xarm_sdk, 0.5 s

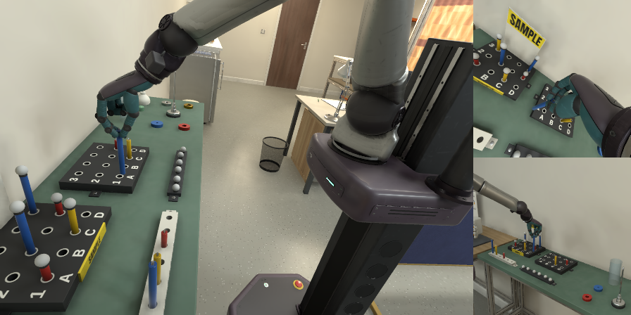R 610 -15 1033, 0 0 -100, 100 -1 0, 1, tips 17 42 123, 22 57 123, 3 59 122, -10 40 66, -22 39 59. Base. Camera 455 516 1283, -17 -87 -47, -98 11 15
arm.set_servo_cartesian([609.9, -15.5, 1033.3, -179.8, -0.2, 89.5])
arm.set_gripper_position(7)
arm.move_thumb(17.1, 42.4, 123.2)
arm.move_index(21.9, 57.2, 122.6)
arm.move_middle(3.4, 59.1, 121.5)
arm.move_ring(-9.8, 40.3, 66.4)
arm.move_little(-21.6, 39.4, 59.3)
base.move(0.0, 0.0, 0.0)

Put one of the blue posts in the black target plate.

arm.set_servo_cartesian([678.2, -136.4, 1021.7, -180.1, -0.2, 89.5])
arm.set_gripper_position(0)
arm.move_thumb(15.5, 54.2, 118.5)
arm.move_index(21.6, 52.3, 121.2)
arm.move_middle(4.1, 53.6, 119.1)
arm.move_ring(-9.8, 40.3, 66.5)
arm.move_little(-21.4, 39.4, 59.2)
base.move(-0.1, 0.1, 0.0)
